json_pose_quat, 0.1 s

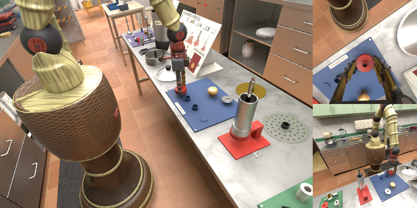R 520 144 42, 0 0 -100, 13 99 0, 58. Base. Camera 518 -596 584, -14 75 -65, 99 6 -14
{"arm": {"position": [0.520, 0.144, 0.042], "rotation": [0.001, -0.064, -0.998, 0.000], "gripper": 0.058}, "base": [0.000, 0.000, 0.000]}

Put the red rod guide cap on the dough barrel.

{"arm": {"position": [0.525, 0.137, 0.090], "rotation": [0.001, -0.034, -0.999, 0.001], "gripper": 0.047}}
